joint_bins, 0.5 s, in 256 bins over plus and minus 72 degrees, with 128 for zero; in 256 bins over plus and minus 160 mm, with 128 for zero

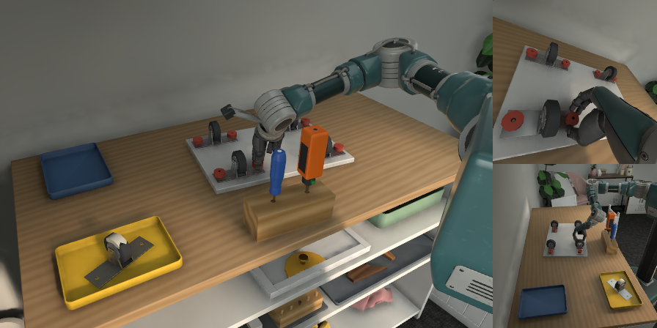R joints 91 47 -104 109 53 -95 128, 550 -211 41, 8 5 -100, 48 -88 -1, 27, tips 14 27 123, 24 69 125, 5 69 125, -10 40 60, -22 40 54. Torso joints 608. Base. Camera 128 501 557, 46 -71 -54, -83 -55 3

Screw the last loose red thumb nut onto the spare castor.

130 156 126 132 134 199 23 82 129 127 129 128 128 128 129 127 129 128 128 131 128 127 131 127 128 128 128
